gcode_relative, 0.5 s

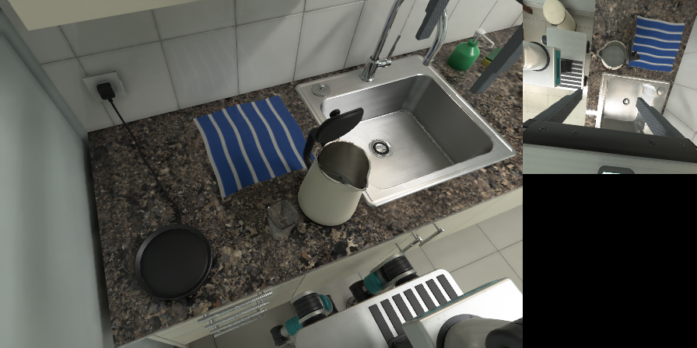R -35 -428 1353, 0 0 -100, 0 -100 0, 128. Camera 416 -144 1670, -22 -48 -85, -93 36 3

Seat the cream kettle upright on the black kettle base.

G91 G1 X8.7 Y-6.9 Z-41.9 A-6.2 B-1.6 C7.6 S128.0
